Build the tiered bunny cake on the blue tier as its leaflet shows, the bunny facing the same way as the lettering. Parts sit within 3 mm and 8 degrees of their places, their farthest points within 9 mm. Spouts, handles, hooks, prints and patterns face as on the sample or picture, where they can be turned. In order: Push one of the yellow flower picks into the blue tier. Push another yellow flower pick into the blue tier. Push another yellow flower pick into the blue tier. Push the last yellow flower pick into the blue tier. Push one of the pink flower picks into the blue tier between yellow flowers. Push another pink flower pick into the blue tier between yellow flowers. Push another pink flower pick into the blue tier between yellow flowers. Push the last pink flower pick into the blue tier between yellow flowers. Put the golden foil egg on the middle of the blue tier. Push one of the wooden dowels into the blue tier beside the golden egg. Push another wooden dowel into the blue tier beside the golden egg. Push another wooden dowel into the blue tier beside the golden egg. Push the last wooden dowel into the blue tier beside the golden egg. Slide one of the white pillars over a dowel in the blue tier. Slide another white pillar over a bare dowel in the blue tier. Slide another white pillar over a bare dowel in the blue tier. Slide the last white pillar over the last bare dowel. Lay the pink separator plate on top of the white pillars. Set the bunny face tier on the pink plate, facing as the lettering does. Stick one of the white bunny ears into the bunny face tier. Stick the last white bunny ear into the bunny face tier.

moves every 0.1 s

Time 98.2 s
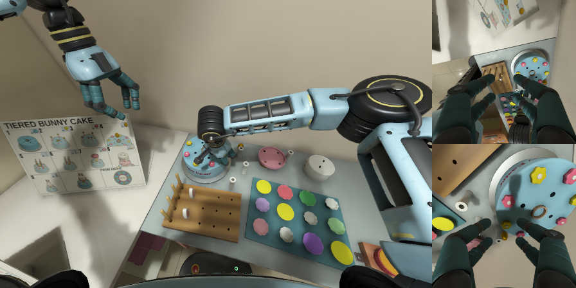C549 R504608333513594531431486571040t518472631i519528631m481528631r481472631e570538301 L440554327516598492545500589028t519523631i519478631m481478631r481523631e394513266

R506498504503524508500
R505498504502523509500
R505498504502523509500
R505499504502523509500
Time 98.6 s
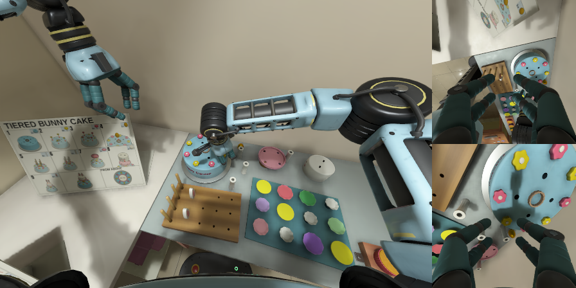C549 R505608334512595530454478586040t518472631i519528631m481528631r481472631e571538301 L440554327516598492545500589028t519523631i519478631m481478631r481523631e394513266

R505499504502524508500e503499499
R505499504502524508500e503499499
R505499504502524508500
R505499504503524507500
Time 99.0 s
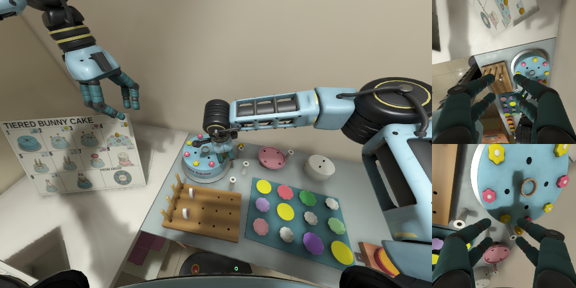C549 R507607336512595529480473594040t518472631i519528631m481528631r481472631e573538301 L440554327516598492545500589028t519523631i519478631m481478631r481523631e394513266

R505500504503524507500
R506500504502523507500
R506500504502523508500
R506500504502523508500
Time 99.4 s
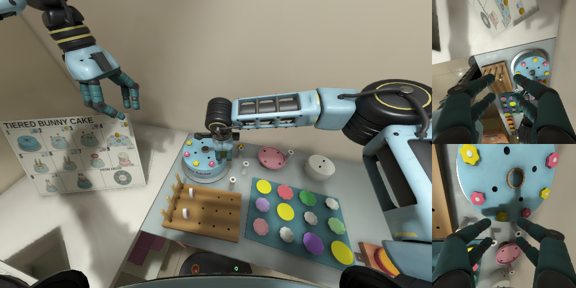C549 R508608338512595528508471595040t518472631i519528631m481528631r481472631e574539301 L440554327516598492545500589028t519523631i519478631m481478631r481523631e394513266

R505500504502524508500
R505500504502524508500
R505500504502524507500
R505500504502524507500
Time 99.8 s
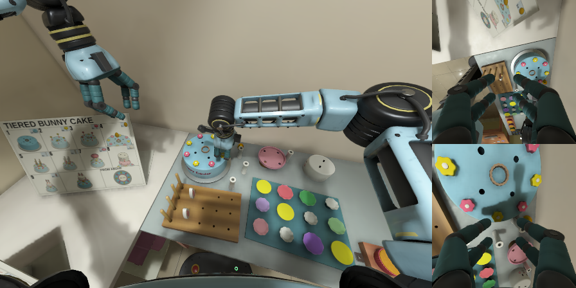C549 R509608339511596527535471589040t518472631i519528631m481528631r481472631e575540300 L440554327516598492545500589028t519523631i519478631m481478631r481523631e394513266

R505500504502524507500
R505500504502524507500
R505500504502524507500
R505500504502524507500
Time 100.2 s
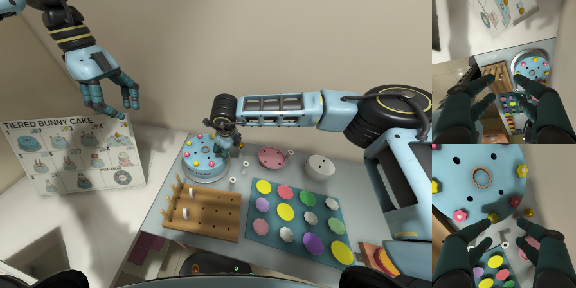C549 R511608341511596526559473576040t518472631i519528631m481528631r481472631e576541300 L440554327516598492545500589028t519523631i519478631m481478631r481523631e394513266

R505501504502524507500
R505501504502524507500
R505501504502524507500
R505500504502524507500
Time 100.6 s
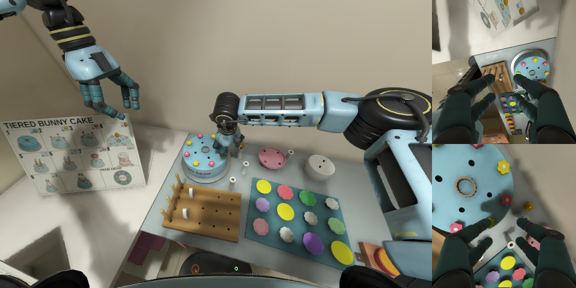C549 R512608342510596525579477556040t518472631i519528631m481528631r481472631e577542300 L440554327516598492545500589028t519523631i519478631m481478631r481523631e394513266

R505500504502524507500
R505501504502524507500
R506501504502524507500
R506501504502524507500
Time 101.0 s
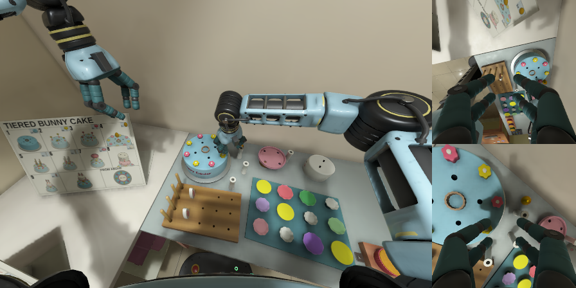C549 R513609344510596525593482532040t518472631i519528631m481528631r481472631e578543300 L440554327516598492545500589028t519523631i519478631m481478631r481523631e394513266

R505501504502524507500
R505501504501524507500
R504501504501524507500
R505501504501524506500
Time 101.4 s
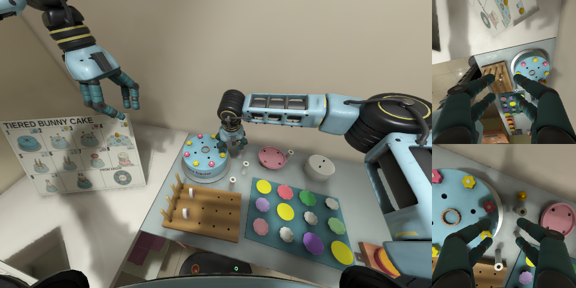C549 R515609346509597524599490506040t518472631i519528631m481528631r481472631e579545300 L440554327516598492545500589028t519523631i519478631m481478631r481523631e394513266

R505501504502524506500
R505501504502524506500
R505501503502524506500
R505501504501524506500
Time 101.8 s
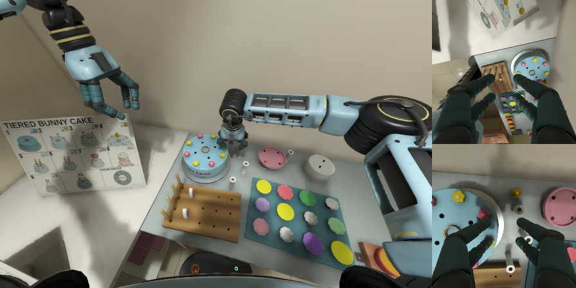C549 R516610347509597523598496479040t518472631i519528631m481528631r481472631e579546300 L440554327516598492545500589028t519523631i519478631m481478631r481523631e394513266

R505501504501525506500e502500499
R505501504501525506500
R505502504501525506500
R505502504502524506500
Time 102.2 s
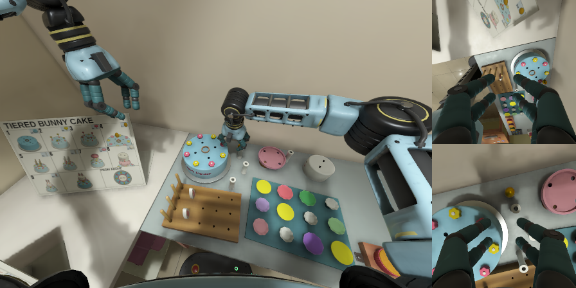C549 R518610349508597522588503453040t518472631i519528631m481528631r481472631e580546300 L440554327516598492545500589028t519523631i519478631m481478631r481523631e394513266

R505502504502524506500
R505501504502524506500
R505501504501524506500
R505501504501524506500
